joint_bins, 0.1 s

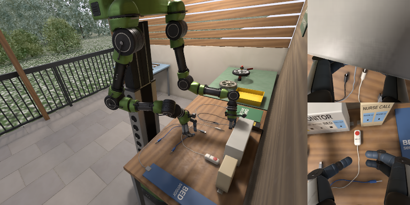R joints -18 -32 126 35 -55 85, 376 -96 962, 57 0 -82, 0 -100 0, 28, tips 0 -23 129, 12 22 131, -12 22 131. L joints 7 5 83 32 -82 81, 523 235 843, 14 16 -98, 8 -98 -15, 10, tips 0 12 127, 12 -14 130, -12 -15 130. Torso joints 755. Base. Camera 634 -726 1574, -57 65 -50, 78 61 -9

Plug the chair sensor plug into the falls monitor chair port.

128 128 128 128 128 128 56 128 128 128 128 128 128 128 128 128 128 129 126 128 128 128 0 128 128 128 128 128 128 128 128 128 128 128 128 128
